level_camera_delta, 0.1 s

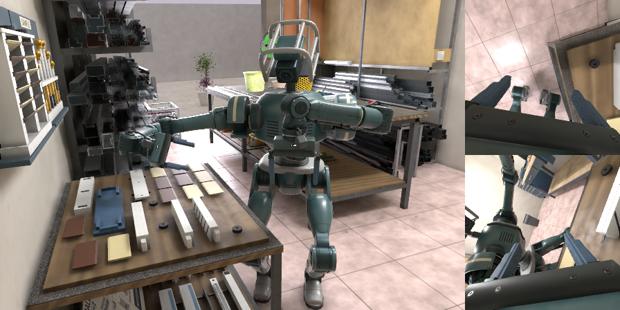R -163 347 1110, 97 26 0, -20 76 -62, 77. L 162 361 905, 0 100 0, -98 0 20, 110. Base. Camera 532, -1 30 95, 100 3 0

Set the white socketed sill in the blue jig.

R466516496530520516500 L500500500 B500500500
